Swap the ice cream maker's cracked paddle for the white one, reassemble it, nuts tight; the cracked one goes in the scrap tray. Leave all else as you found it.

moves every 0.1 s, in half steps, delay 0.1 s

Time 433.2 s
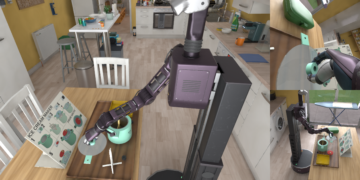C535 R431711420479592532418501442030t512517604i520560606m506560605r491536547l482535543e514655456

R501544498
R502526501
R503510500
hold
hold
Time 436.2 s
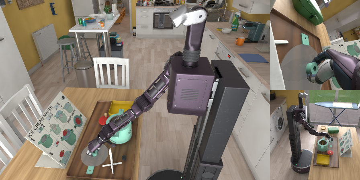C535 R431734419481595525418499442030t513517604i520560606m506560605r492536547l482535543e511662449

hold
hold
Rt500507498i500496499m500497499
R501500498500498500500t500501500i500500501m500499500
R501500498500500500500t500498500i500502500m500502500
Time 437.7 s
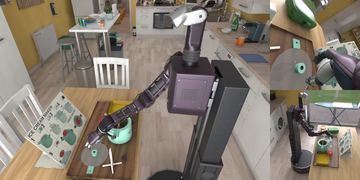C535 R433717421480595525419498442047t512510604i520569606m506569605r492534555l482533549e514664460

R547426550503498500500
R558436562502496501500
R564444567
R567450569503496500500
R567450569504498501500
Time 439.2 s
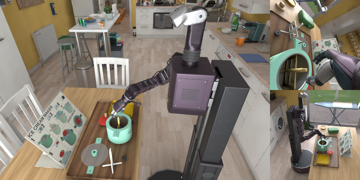C535 R469691458477593529422500437047t512510604i520569606m506569605r492534556l482533550e546653505

hold
hold
hold
hold
hold
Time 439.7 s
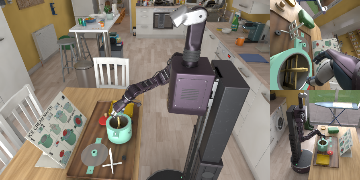C535 R469691459477593529422500437047t512510604i520569606m506569605r492534556l482533550e546653505

hold
hold
R498500496
hold
hold
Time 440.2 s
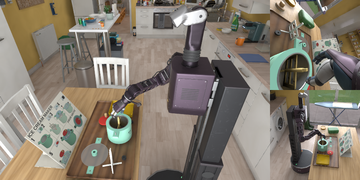C535 R468691458477593529422500437047t512510604i520569606m506569605r492534556l482533550e546653505

hold
R500516500502500501500t500510500i500489500m500489500
R498532499t500505500i500498500m499498500r500500499
R498542499t500504500i500497500m500497500r500500499
R500544497t500504500i500496500m500495500r500499500
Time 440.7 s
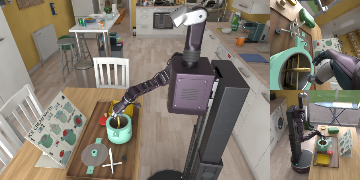C535 R468695459476593529422500437036t512515604i520564606m505564605r492534555l482533550e546654504

R501538498m500495500r500500501
R500528497t500504500m500495500
Rt500504499i499496499m500498499r500500499
Rt501509498i499494498m500495498r500500498l500500498
R501500498t500500501i500500499m500499500r500500499l501500500
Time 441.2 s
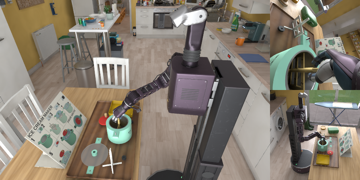C535 R468702458476593529422500437025t513521604i520558605m505558605r492534555l482533550e548656502

Rt500498501i500502501m500501501r500500501l500500501
Rr500500501l500500501
Rt500505500i500497500m500496500
Ri500494500m500495500
Rt500506500i500494500m500495500
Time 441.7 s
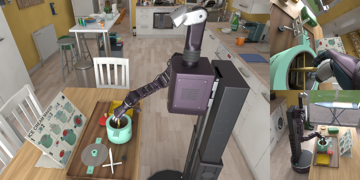C535 R468702458476593529422500437020t513523605i520556605m506556605r492534555l482533550e548656502

Rt500505500i500495500m500495500
Rt500505500i500494500m500495500
Rt500505500i500494500m500495500
Rt500500499m500495500
Rt500502499i500498499m500499499
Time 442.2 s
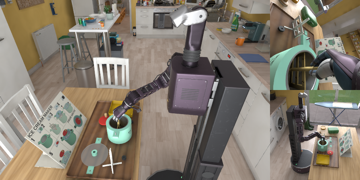C535 R468702458476593529422500437008t513528605i520549606m506549606r492534555l482533550e548656502

Rt501508498i499496499m500498499l500500499
Rt501514496i499495498m499497498r500500497l501500498
R498490499
R498470499t501511497i499494498l501500498
R498446499m500496498r500500498l501500498
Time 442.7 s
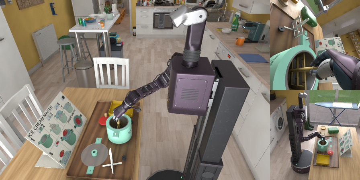C535 R468701458476593529422500437006t512530604i520549606m505548605r492534553l483533548e548656502

R500424497r500500498
R500406497i499493497r500500498l500500498
R500394497
R500396503501502498500r500500498l500500498e464460527
R501404511501504498500e462444536
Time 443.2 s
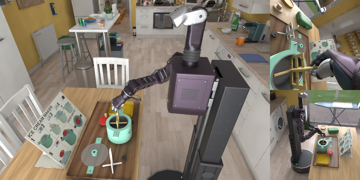C535 R468680458476593529422500437006t512530605i521548605m505548605r492533551l482533546e543651507

R500424531500512500500e476428548
R500450555500520500500t502510497r500501498l500501499e497422553
R500478578500528500500t502508498m500497499e524428549
R501500595500532500500t502507498i498495499
R500512605500536500500r499502500l500501500
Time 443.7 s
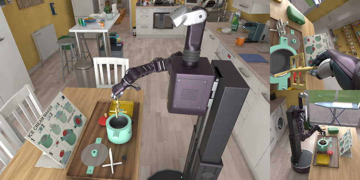C535 R468666472481593533413500450006t512530605i521548605m505548605r492534548l482534544e540635517

R499516607500538500500m500498499
R498516608500538500500r500501501
R499516607502538501500
R499520607502538501500t502509497i499493497m500497498
R499524601503536500500t502510497r500500499
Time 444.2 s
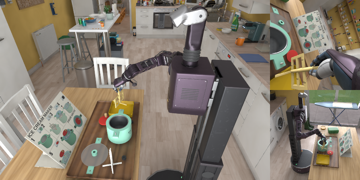C535 R469671499492593537402499480006t513530605i520549606m505548605r492536549l482534544e551625523

R499534591501532498500m500496499
R500544578500528500500i498493498m500497499l500501499
R500558565502522501500
R500568550502518501500r499501499
R500572534500512500500
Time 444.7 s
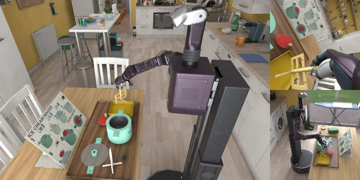C535 R469682520502593538400500505006t513530605i520548606m505548605r492536548l482535543e554624523

R500568518500508500500
R499556507
R500542500
R501526498
hold
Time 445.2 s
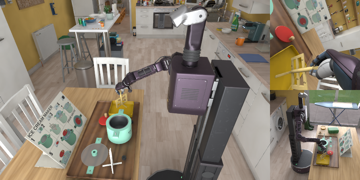C535 R469696524504593537400500510006t513530605i520548606m505548605r491536547l482535543e553633520

R500502497
hold
hold
hold
hold
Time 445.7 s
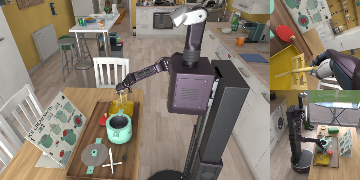C535 R469697524503593537400500510006t513530605i520548606m505548605r491536547l482535543e553634519

hold
R500512500495500503500
R502526501489500507500
R502534501488500505500
R502532501490500505500
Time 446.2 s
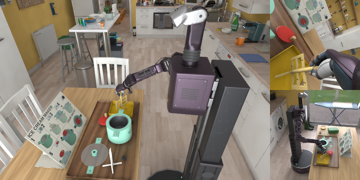C535 R469700524501594533400498510006t513530605i520548606m505548605r491536547l482535543e553634519

R501532498
R500530497
R500524497
R501520498
hold
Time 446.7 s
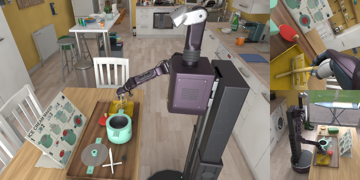C535 R469708525499595530401496510006t513530605i520548606m505548605r491536547l482535543e553638517

R500504497
hold
hold
Rt502508498i498494498m500498499
Rt501503499i499498499m500499499
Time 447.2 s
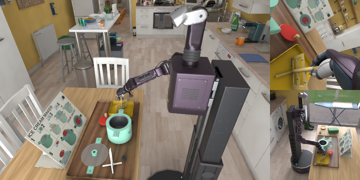C535 R469709524499595530401496510006t512530605i520548606m505548605r491536547l482535543e553639516

Rt500499500i500501500m500501500
Rt500497500i500503500m500503500
Rt500495500i500505500m500505500
R501496498t500490499i500511499m500511500r500498502l500498502
R501478498t500493499i500508499m500508500r500499502l500499502
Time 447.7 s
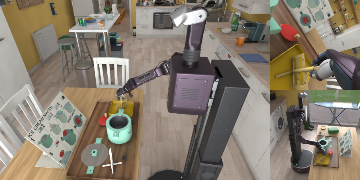C535 R469709524499595530401496510015t512525605i520553606m505552605r491536547l482535543e553639516

R500458497t500496500r500498505l500499503
R499442489i500501500
R498438472498498499500r500500502l501498503
R495456438494492498500i500499500r500500502l501499503
R492478407493488496500l501499503
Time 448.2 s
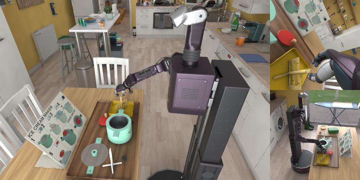C535 R469698521499596529400497509027t512520605i520559605m505559605r491534552l482533547e554634519

R492494386493486496500r500500502
R490498384494484498500r500500502
R491498383491484498500
R492498386491486498500
R491498383491486498500
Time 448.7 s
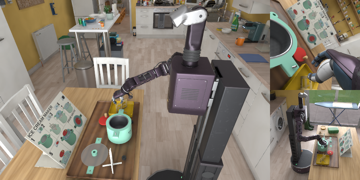C535 R466696494498597523400499496027t512520605i520559605m505559605r491534555l482532550e550640515

R491498383491484498500
R492498386491484498500
R492498386493486496500e459538458
R490498384493486496500
R490498384491486498500
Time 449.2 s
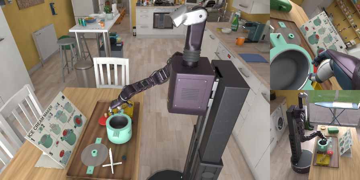C535 R464696465498599516401501484027t512520605i520559605m505559605r491534555l482532550e542652505

R492498386491484498500
R492496386493484499500
R493498384493484499500
R492498386491486498500
R492498386493486496500
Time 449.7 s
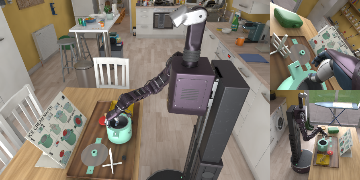C535 R462696436498600509404500471027t512520605i520559605m505559605r491534555l482532550e531660490

R492498386493486496500e456514429
R492498386491486498500e457510430
R492498391491486498500
R495502407493488499500
R495508428496490499500e476498457
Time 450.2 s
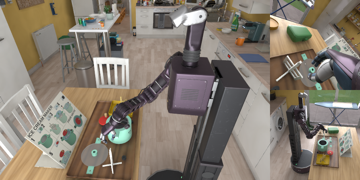C535 R459695408500600502409501459027t512520605i520559605m505559605r491534555l482532550e520664472

R498516456497494500500e481494482
R498518480e487492500
R500514494
hold
hold
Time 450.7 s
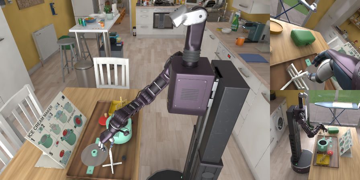C535 R459699400500600501410500456027t512520605i520558605m505559605r491534555l482532550e516663467

hold
hold
hold
hold
R507514501
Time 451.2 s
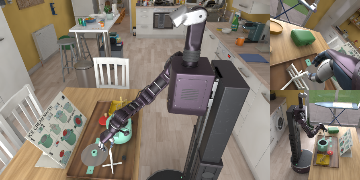C535 R459699400500600501410500456027t512520605i520558605m505559605r491534555l482532550e516664467

R513530503498500499500
R512542502
R506544500
R501538498
R501528498
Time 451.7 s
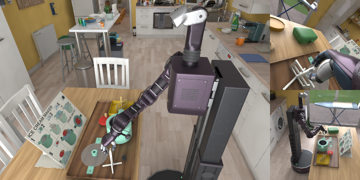C535 R460707401501600500410500456027t512520605i520558605m505559605r491534555l482532550e519665467

R501514498
hold
hold
Rt500506500i500496500m500496500
hold
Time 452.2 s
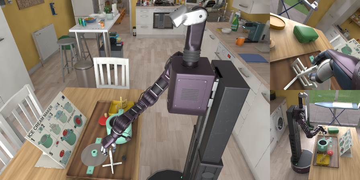C535 R460710401500600500410500456026t512520605i520558605m505559605r491534555l482532550e520666467

Rt500506500i500496500m500496500
Rt500505500i500496500m500496500
Rt500505500i500496500m500496500
Rt500505499i500496500m500496500
Rt500505499i500495500m500496500
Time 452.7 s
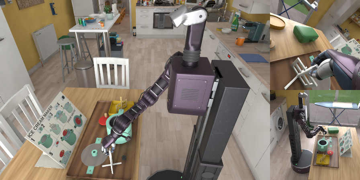C535 R460710401500600500410500456011t512529605i520552605m505552605r491534555l482532550e520666467

Rt500502500i500497500m500496500
Rt500499500i499500500m500495500
Rt501502500i499498500m499500500
Rt501507498i499496499m500499499r500500499
Rt501510497i500495499r500500497l500500498
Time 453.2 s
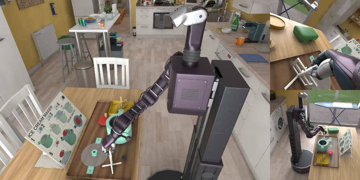C535 R460710401500600500410500456008t512529605i520550606m505549605r491534555l482532550e520666467

R500498497m500498499l501500498
R500480497i499494498m500497498
R500456497m500496499r500500498l501501498
R500430500r500500498
R500410503t501508497r500500498l500500498
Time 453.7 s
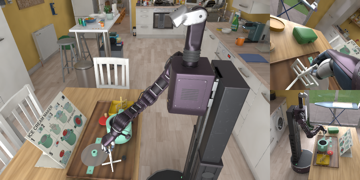C535 R460704401500600500410500456006t512531604i520549606m505549605r491534552l483533547e520665467

R501398508t501509497r500500498l500500498e458468525
R501398517500502500500t501510497i499494498m499496498r500500498e434438547
R503406531t502511497i499493498r500501498l500501498e417402574
R505416544501506498500r500501498e421382585
R508428559501508498500e446390583
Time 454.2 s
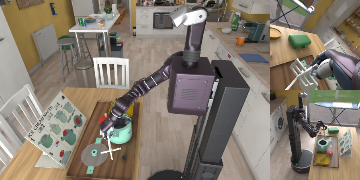C535 R461680405499600500410499457005t512531604i521549606m505548605r492534549l482534544e507654476

R510438569501510498500r500501499l500501499e476406579
R513450581501510498500e499412582
R514458593501512498500e515406591
R513470605498514499500e535406595
R514478611498514499500e553412592
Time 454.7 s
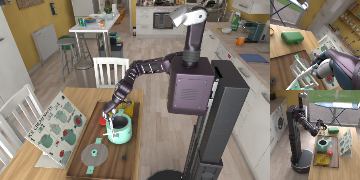C535 R463667425499600500406499466005t512532604i521550606m505548605r492535547l482535543e502629497

R514482614501516498500e570430588
R515486612501516498500i497492497r500501499e582452574
R514502598501514498500e582474558
R511518583500510500500e576492543
R508536556501506498500e555510525
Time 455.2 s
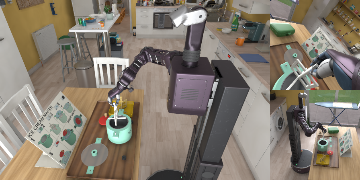C535 R467665453500600500402500478005t512531604i520550606m505548605r492536547l482535543e519614517

R504546532501504498500e534518513
R502542513
R502532504
R500518500
hold
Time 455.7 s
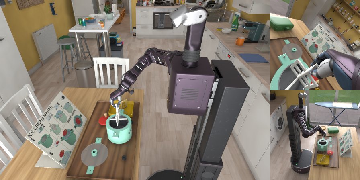C535 R468674459501600500402501480005t512531604i520550606m505547605r492536547l482535543e527617520

hold
hold
hold
hold
Rt501510497m501498499
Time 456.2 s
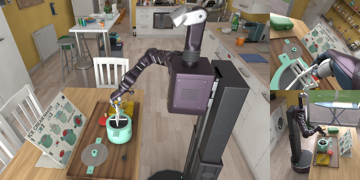C535 R468675459501600500402501480005t512531604i520550606m505547605r492536547l482535543e527618520

hold
hold
R506516500495506506500
R510534501491510508500t501507498i499494498m500499500
R508552499492508506500r500500501
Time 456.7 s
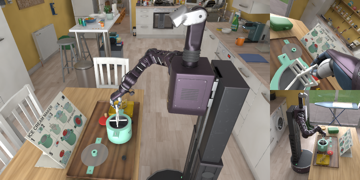C535 R468677459498600498402498483005t512531605i520550606m505548605r492536547l482535543e528619520

R503562500l500500501
R500572497m500498499
R500574497
R500564497t501509497i499493497m500497498
R501552498t502510496i499492497e498520490
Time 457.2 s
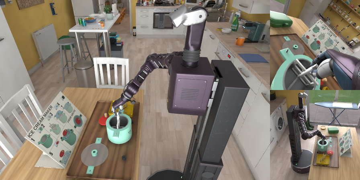C535 R469693459497600495401496485006t511531605i520550606m505548605r492536548l481535544e530627518

R501538498r500500499l500500499
R501528498t502507498i498494498m500498499
R501524498i498494498l501500500
R498520499r500500501
R500512497m500498500
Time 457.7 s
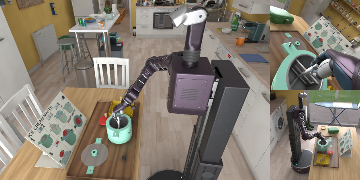C535 R469702459497600496401496485006t511531604i520549606m505548605r492536547l482535543e530632515

hold
R501504498t502509497
R501504498500500500500t502510497i499493498m500497499r500500499
Rt502511497
hold
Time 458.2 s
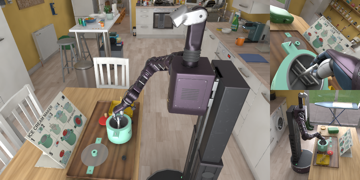C535 R469703459496600495401495485005t511531604i521549606m506548605r492536548l482535543e530632515

Rt501505499i499496499m500498500
R500504497t500499500i499500500m500499500r500500501
Rt500497500i499502500m500502500
Rt500496500i500504500m500505500
Rt501490500i500510500m500512500r500500501l500500501
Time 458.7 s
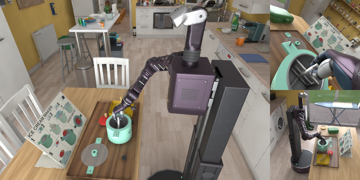C535 R469703459496600495401496485009t511529605i520551606m506549605r492536548l482535543e530632515

Rt501481500i500519499m500521500r500500503l500499503
R501488498i499516499m500516500r500498505
R501470498i499509500r500499503l501498503
R498450496i500502500l500499503
R497434495502498501500r500500502l500499502
